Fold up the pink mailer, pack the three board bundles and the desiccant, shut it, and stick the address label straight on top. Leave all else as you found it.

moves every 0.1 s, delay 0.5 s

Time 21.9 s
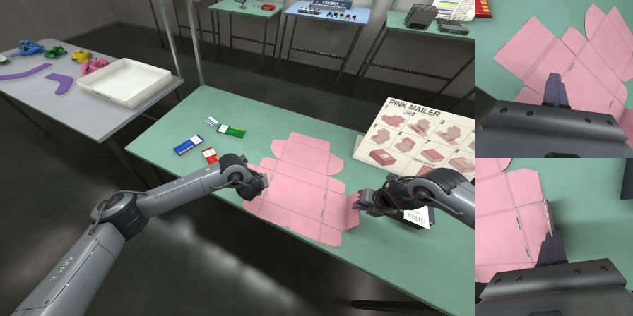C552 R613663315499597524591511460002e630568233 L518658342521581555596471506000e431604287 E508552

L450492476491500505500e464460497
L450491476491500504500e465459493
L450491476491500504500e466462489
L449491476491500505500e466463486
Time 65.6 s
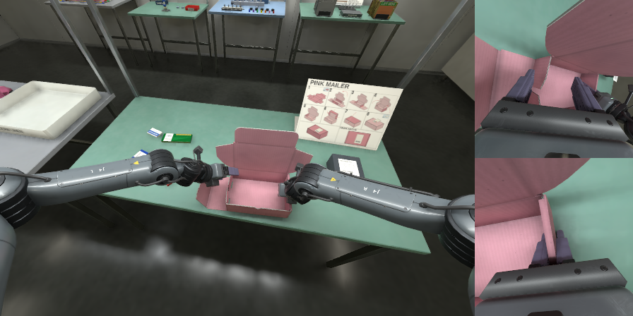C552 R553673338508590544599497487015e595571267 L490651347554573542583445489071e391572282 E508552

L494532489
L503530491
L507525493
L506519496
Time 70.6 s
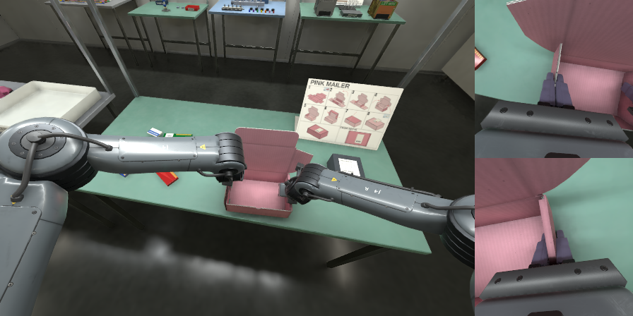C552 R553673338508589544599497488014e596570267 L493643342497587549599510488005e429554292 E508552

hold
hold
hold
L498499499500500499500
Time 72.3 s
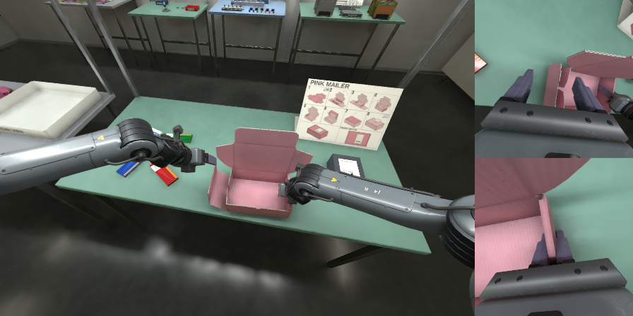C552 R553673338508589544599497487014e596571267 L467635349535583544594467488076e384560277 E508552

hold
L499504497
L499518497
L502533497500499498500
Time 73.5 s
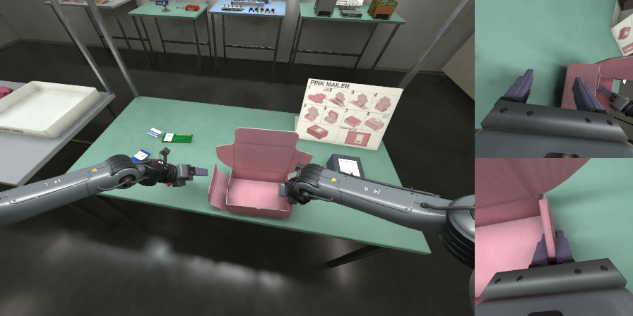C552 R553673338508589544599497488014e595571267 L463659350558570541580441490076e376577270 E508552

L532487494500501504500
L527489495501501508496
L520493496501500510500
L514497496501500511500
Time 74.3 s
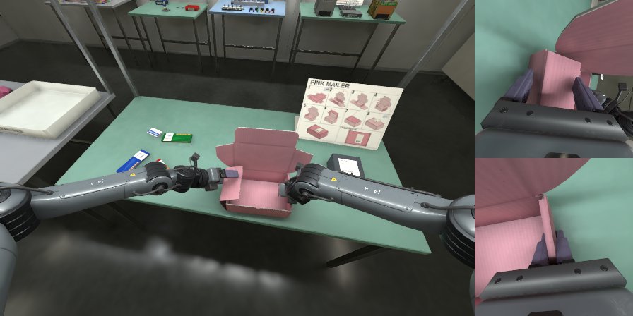C552 R553673338508589544599497488015e595570267 L494656346566563541571431490076e389581280 E508552

hold
L500504498500500506500
L501508498501500513492
L500511498502500517500
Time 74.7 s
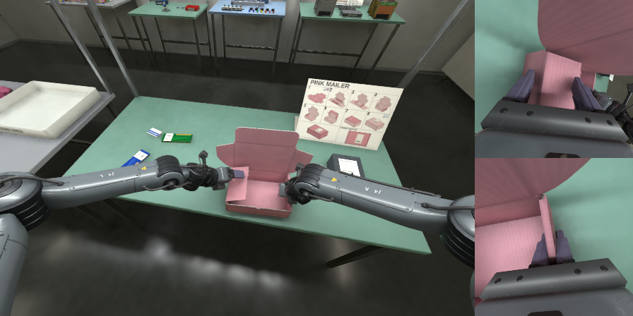C552 R553673338508589544599497488015e596570267 L498655345559569542578439490072e394579284 E508552

L498514498502500518486e529487513
L498515498502500519500
L497516498502500518479
L496516498501500515500
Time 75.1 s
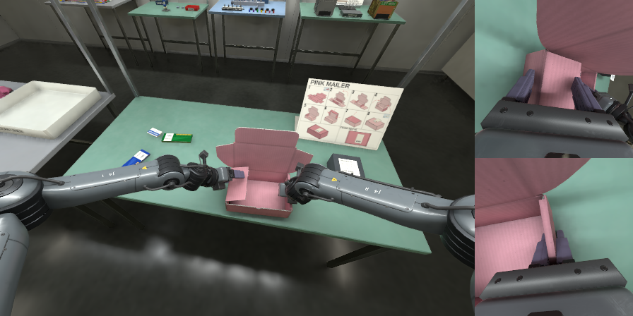C552 R553673338508589544599497488015e596570267 L498655345557571542580441490072e396578284 E508552

L497515498501500511493
L495511499501500507500
L496510498500500503493
L495509498500500503500
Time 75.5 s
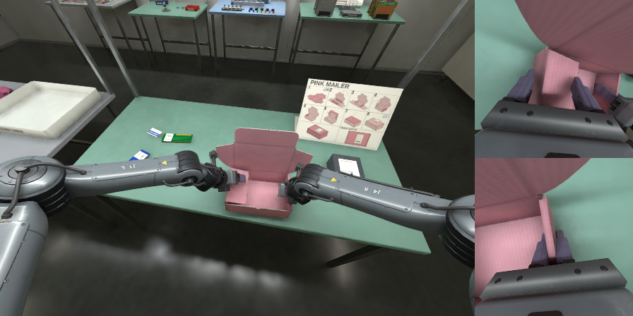C552 R553673338508589544599497488015e595571267 L498660345537582544593465488063e408573290 E508552

L496508498500500504490
L495506498500500505492
L496506498500500504490
L495507498500500505490
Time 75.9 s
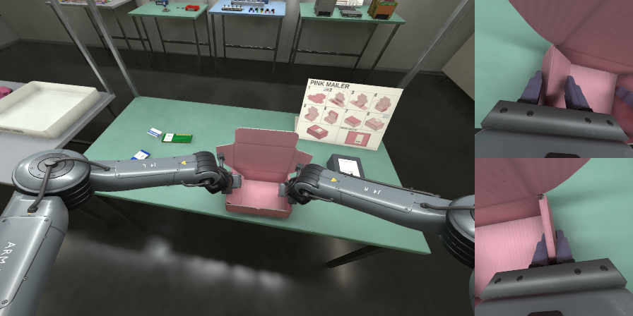C552 R553673338508589544599497487015e595571267 L497665346522586546597482487044e417573292 E508552

L493507498500499505485
L492508498500499507500
L492508498500500508500
hold
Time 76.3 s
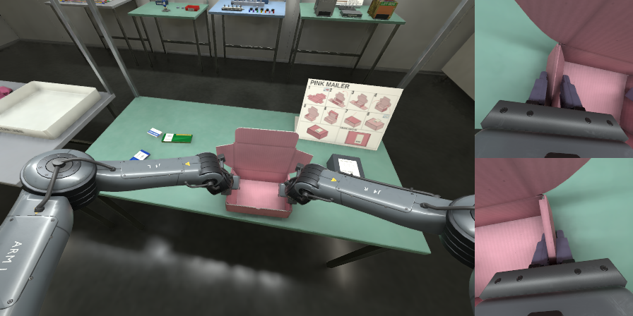C552 R553673338508589544599497487015e595571267 L495667346517587547598487487027e419573293 E508552

hold
R498501497500500500500 L499501497500500500500
hold
R499501500
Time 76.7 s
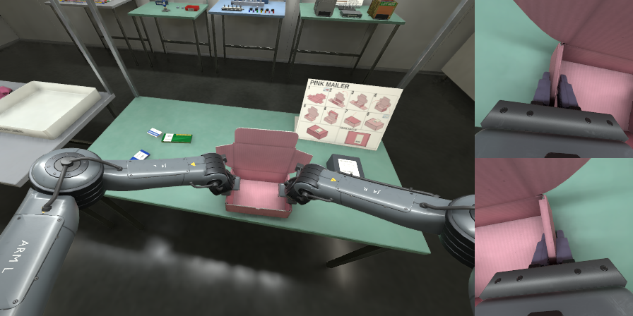C552 R553673338508589544599497487015e595571267 L494669346511587548599494487017e423573293 E508552

L500501500
hold
hold
R501506501505500498500 L499504500500500502500
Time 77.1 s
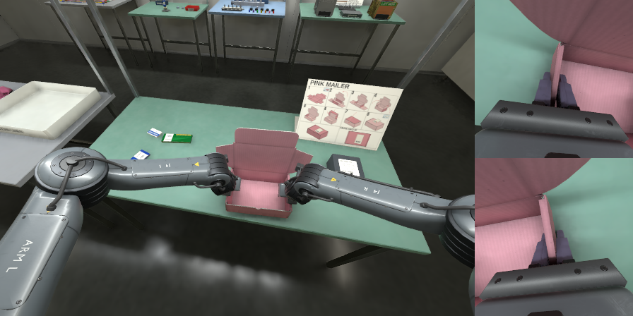C552 R553673338508590542599497487015e595571267 L494669346509587548599497487016e424573293 E508552

R502510501508500498500 L497507500500499504500
R502511500506500498500 L497509500500499504500
R502512499505500498500 L497511500500500504500
L496512500
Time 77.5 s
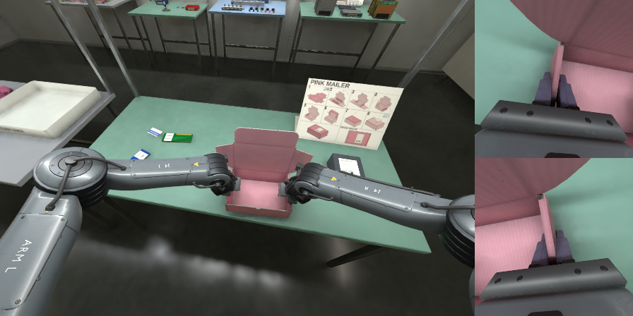C552 R552673338508590543599498487014e595570267 L493669346509587548599497487016e424572294 E508552

L496512499500500503500
L495515498
L495518497
L494520495
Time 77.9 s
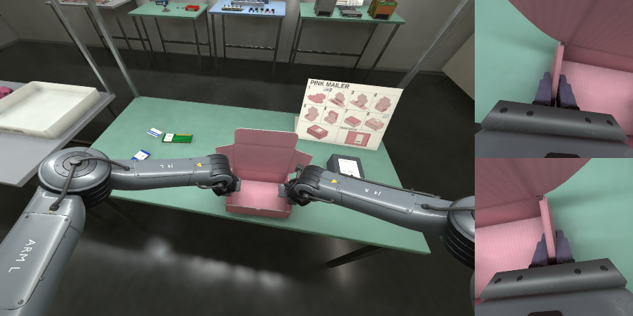C552 R552673338508589546599497487015e596571267 L493669346506587548599500488016e426573294 E508552

L494522495
L493525494
L493527494
hold
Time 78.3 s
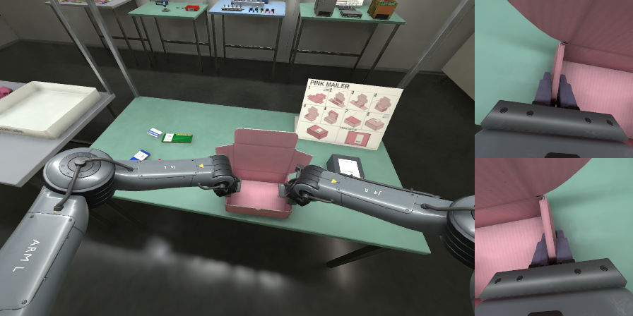C552 R552673338508589546599497487015e596571267 L493670346505587549599502488016e427574294 E508552

L495523495
hold
hold
hold
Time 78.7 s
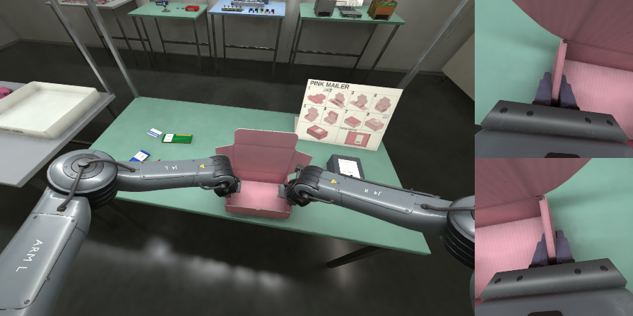C552 R552673338508589546599497488015e596571266 L492672346504589546599502488015e428575293 E508552

hold
R502509498505500498519 L495515497506501501519
R502507498 L495509498
R502504498 L496504498
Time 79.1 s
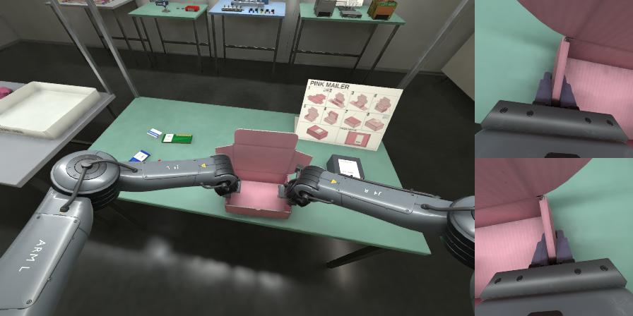C552 R552673338508589546599497488015e596571266 L492674345503590543599502489015e428575293 E508552

R502501498505500499500 L497498499
R500496499504500501500 L499493500506501498500
R498489498503499503500 L500486499505501497500
R497475491502499503500 L500471491501501498500
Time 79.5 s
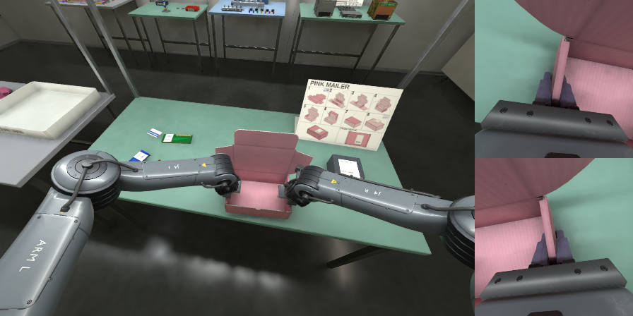C552 R552673338509589546599497488015e596571266 L492673345502590543599503489015e429575293 E508552

R498462484499500501500 L500459483498500499500e489471498
R498459480496501501500 L495457480496499500500e488470497
R501463477495502502496 L486463482496498500513
R513474473494508504500 L470477491497495500500
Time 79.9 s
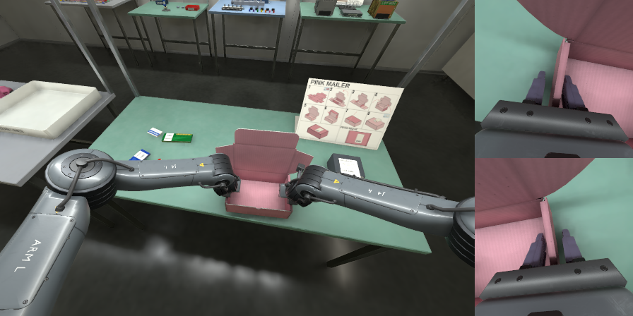C552 R553671338508588547599498487034e597570266 L492671345504589546599502488034e427574294 E508552

R526484471494514507500e526489478 L455490499497493500524
R534491470493517509500e532495472 L448497503497491500500
R537493469492519510500e533500469 L446499504498491500535
R537494469492519510500e532501466 L447500506498491500500
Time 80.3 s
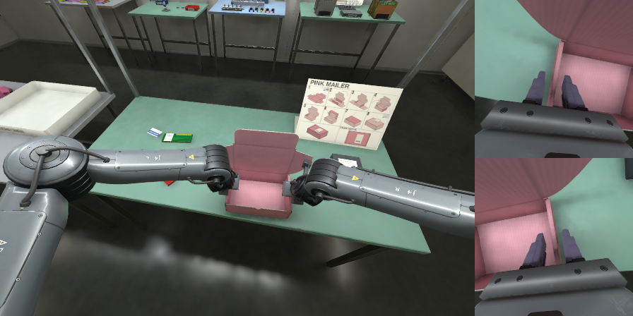C552 R552655330505589545599501487034e602562262 L490654338505590543599500488034e422564293 E508552

R536495470493519510500e530501464 L447500507498490499519
R536495470493519510500 L449502510498488499500
R533494472493517509500 L451504514498486500500
R521497482496510505500 L454507518497485500500
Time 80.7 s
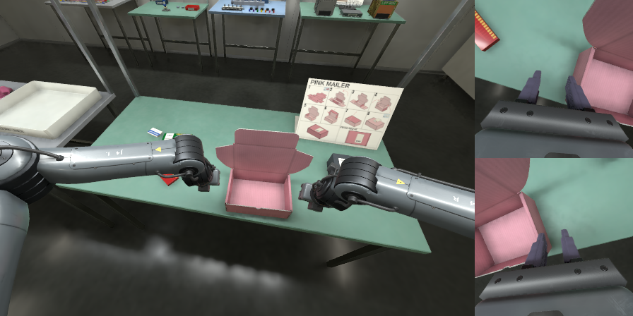C552 R563648318504593536594509466030e614557253 L471649337501592540600499500055e407560289 E508552

R507499495 L456509523497483499500
R500500501499501500500 L458511528497480499500e504505503
L461513531496478499500e514506509
R501500500500500500500 L464515533496478499500e521510513
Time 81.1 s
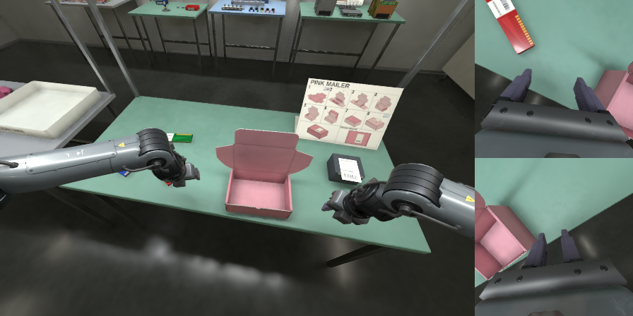C552 R579645304498597526578518440030e627558237 L448649341495593537599498516082e392561282 E508552

L465517533496478499500
R500501500 L471522528497481499500
L479526522498486499500
L489518512499492500500
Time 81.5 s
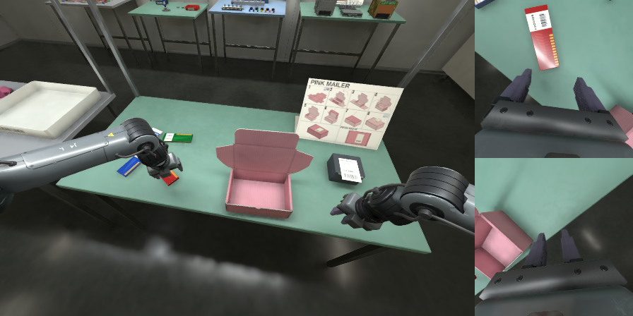C552 R583645301496597523573518435030e631559231 L429654352487595530590499543082e390563281 E508552

L497507503
hold
hold
hold
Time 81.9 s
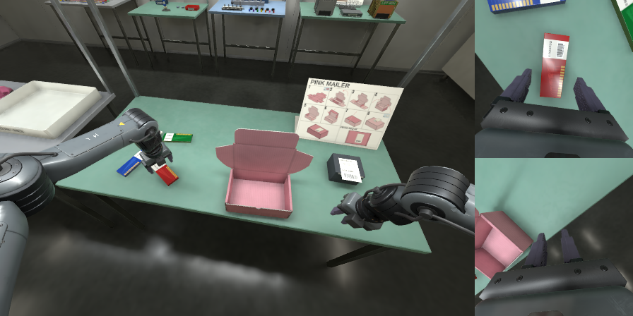C552 R583644301496597523573519435030e631558231 L415662365482597519573500568082e401569287 E508552

hold
L501500501
R501500500 L501499502
L501499502
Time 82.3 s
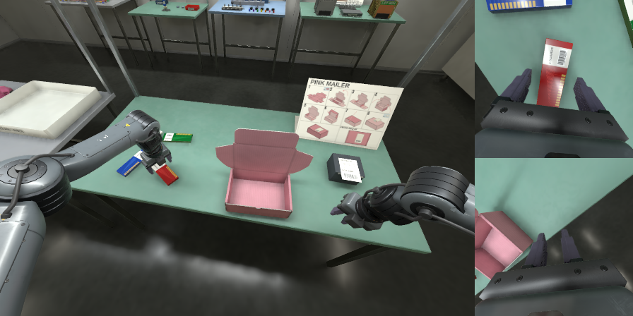C552 R583644301496597523573519435030e631558231 L413665367481597517570501572082e406573289 E508552

L501500501
hold
hold
L499511500
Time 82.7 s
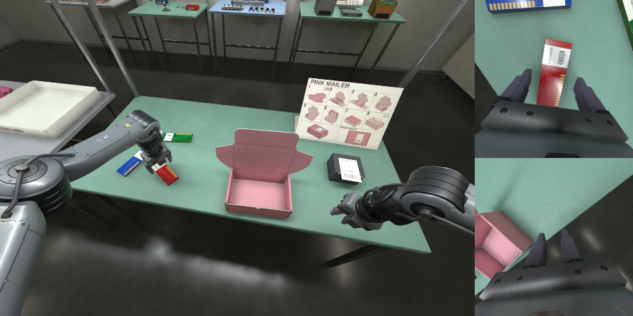C552 R583644301496597523573519435030e631559231 L413665367481597518570501572082e406573289 E508552

L499521499
L500525498
L500522499500500500471
L500514500
hold
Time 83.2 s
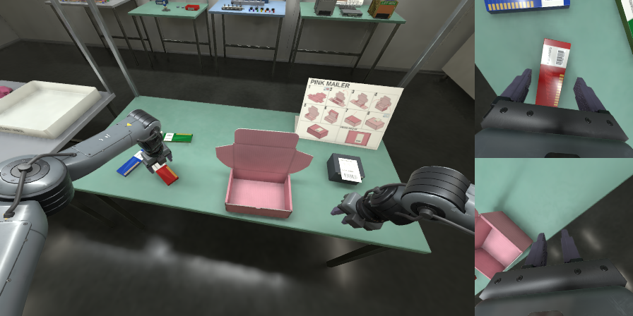C552 R583644301496597523573519435030e631559231 L413665368481597518570501571082e407573290 E508552

hold
L499500500
hold
hold
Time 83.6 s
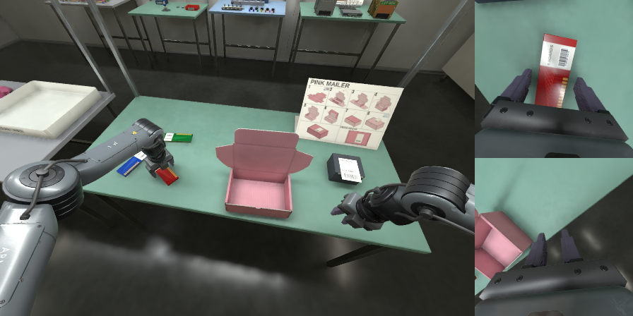C552 R583644301496597523573519435030e631559231 L413674367481597517570501571082e409579290 E508552

hold
hold
hold
hold
hold
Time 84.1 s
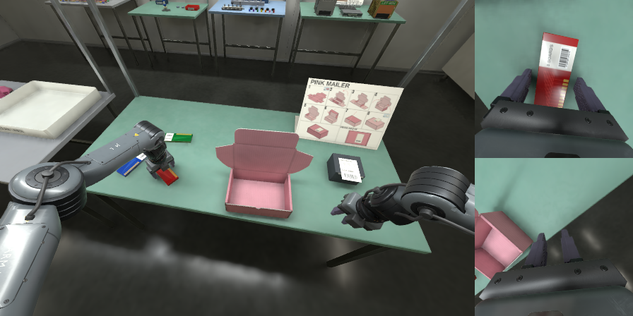C552 R583644301496597523573519435030e631559231 L413676367481597517570501571082e409579290 E508552

L501497500500501500494
L503481499500503500500
L507464497501507500500
L516463494500516500500
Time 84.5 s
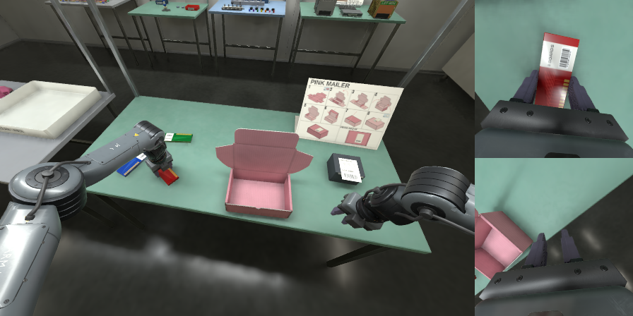C552 R583644301496597523573519435030e631559231 L413676367481597517570501571057e409579290 E508552

L525473489499524500500
L534482486500530499500e483479492
L539487484500535499500
L539489482499536500500
L539489482499537500500
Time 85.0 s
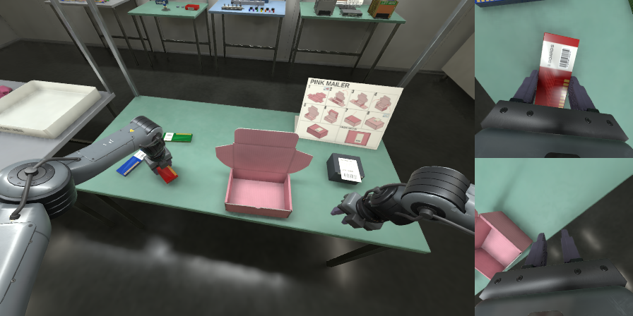C552 R583644301496597523573519435030e631559231 L415668367482596519574501568057e405574289 E508552

R500500500 L539489482500537499500
L540488482500536499500
L539489482500536500500
L540489482500536500500
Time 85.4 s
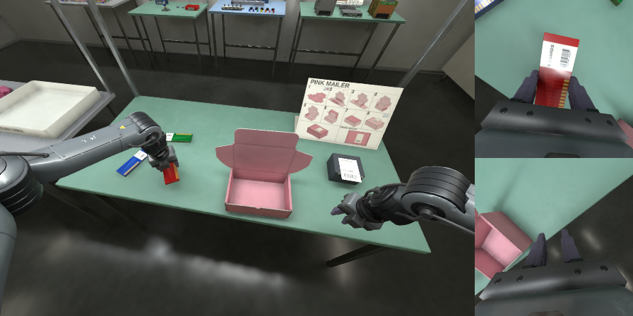C552 R583644301496597523573519435030e631559231 L428659361492597525596501529057e397565286 E508552

L540490482499535500500e511489504
L541490483499534500500e516488506
L543492485500531499500e519491507
L545494486500529499500
